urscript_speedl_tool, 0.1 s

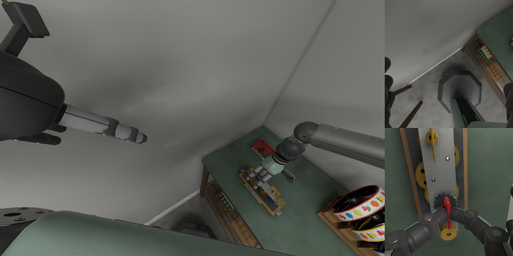R 348 641 257, -14 99 -8, -85 -17 -50, 0, tips 0 -9 143, 23 77 146, 0 6 146, -23 78 145. L -163 162 139, 6 91 42, 99 0 -15, 126, tips 0 76 145, 23 -74 147, 0 -74 147, -23 -74 147. Base. Camera 756, 0 74 67, 100 0 0

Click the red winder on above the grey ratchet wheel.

speedl(in_tool([0.006, 0.001, 0.036, 0.00, 0.00, 0.00]), a=5) # right
rq_move(255) # right
set_thumb([0.000, 0.000, 0.000]) # right
set_index([0.000, 0.000, 0.000]) # right
set_middle([0.000, 0.000, 0.000]) # right
set_ring([0.000, 0.000, 0.000]) # right
speedl(in_tool([-0.003, -0.004, -0.002, 0.00, 0.00, 0.00]), a=5) # left
rq_move(0) # left
set_thumb([0.000, 0.000, 0.000]) # left
set_index([0.000, 0.000, 0.000]) # left
set_middle([0.000, 0.000, 0.000]) # left
set_ring([0.000, 0.000, 0.000]) # left
set_base([0.000, 0.000, 0.00])
